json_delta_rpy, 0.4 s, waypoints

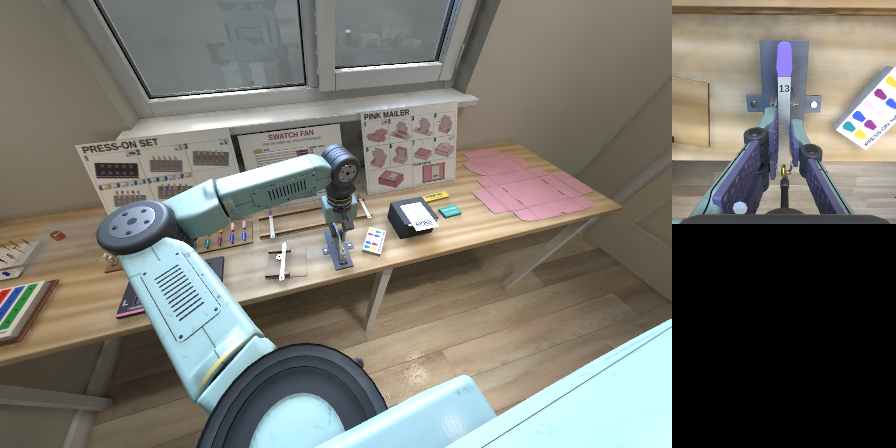R 620 -184 71, 0 0 -100, -9 -100 0, 10. Base. Camera 230 -28 589, 63 -24 -74, -35 -94 0

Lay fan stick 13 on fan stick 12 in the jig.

{"arm": {"position": {"x": 0.2, "y": 0.5, "z": 2.6}, "rotation": {"roll": 0.0, "pitch": -0.2, "yaw": 0.2}, "grip": 0.21}, "base": {"forward": -0.2, "left": 0.3, "turn_left": 0.0}}
